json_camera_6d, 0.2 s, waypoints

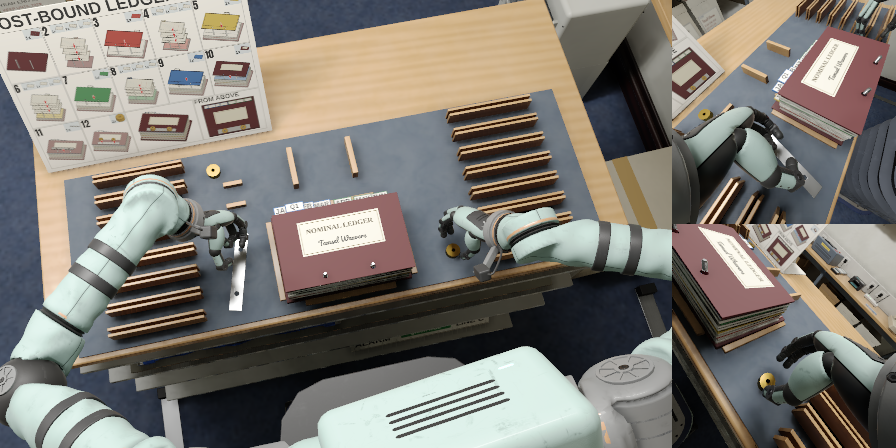R 206 32 1133, -11 49 87, -50 -78 37, 37, tips 13 15 104, 20 64 105, 5 64 105. L -163 54 1093, 32 79 52, -34 61 -71, 19, tips 13 -17 90, 14 -61 91, 5 -36 62. Base. Camera 1132, 1 -33 -95
{"right": {"position": [0.206, 0.032, 1.133], "rotation": [-0.856, 0.396, -0.333, -0.505, -0.780, 0.371], "gripper": 0.037, "thumb": [0.013, 0.015, 0.104], "index": [0.020, 0.064, 0.105], "middle": [0.005, 0.064, 0.105]}, "left": {"position": [-0.163, 0.054, 1.093], "rotation": [0.884, -0.047, -0.465, -0.342, 0.611, -0.714], "gripper": 0.019, "thumb": [0.013, -0.017, 0.090], "index": [0.014, -0.061, 0.091], "middle": [0.005, -0.036, 0.062]}, "base": [0.000, 0.000, 0.000]}

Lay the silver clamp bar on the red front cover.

{"right": {"position": [0.208, 0.038, 1.141], "rotation": [-0.786, 0.558, -0.266, -0.617, -0.735, 0.280], "gripper": 0.036, "thumb": [0.013, 0.014, 0.104], "index": [0.020, 0.064, 0.105], "middle": [0.006, 0.064, 0.105]}, "left": {"position": [-0.164, 0.060, 1.102], "rotation": [0.813, 0.204, -0.545, -0.547, 0.589, -0.595], "gripper": 0.019, "thumb": [0.013, -0.017, 0.090], "index": [0.014, -0.061, 0.091], "middle": [0.005, -0.037, 0.062]}, "base": [0.000, 0.001, -0.001]}
